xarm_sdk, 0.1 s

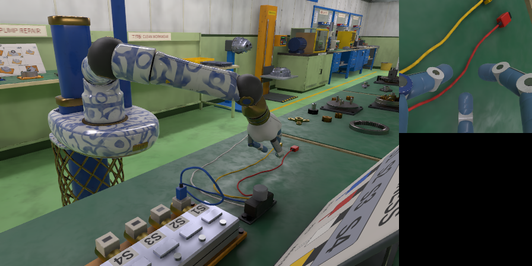R 597 263 62, -4 64 -76, 85 43 32, 33, tips 0 -25 147, 22 12 147, -21 12 147. Base. Camera 989 -416 376, -68 65 -34, 69 72 1
arm.set_servo_cartesian([596.9, 262.6, 62.3, 157.4, -34.2, 129.9])
arm.set_gripper_position(198)
arm.move_thumb(0.0, -24.6, 146.8)
arm.move_index(21.5, 12.1, 146.6)
arm.move_middle(-21.1, 12.4, 146.7)
base.move(0.0, 0.0, 0.0)

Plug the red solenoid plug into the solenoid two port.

arm.set_servo_cartesian([596.9, 262.4, 62.4, 157.4, -34.1, 129.9])
arm.move_thumb(0.0, -24.5, 146.8)
arm.move_index(21.3, 11.9, 146.5)
arm.move_middle(-21.1, 12.3, 146.8)
base.move(0.0, 4.0, 0.0)
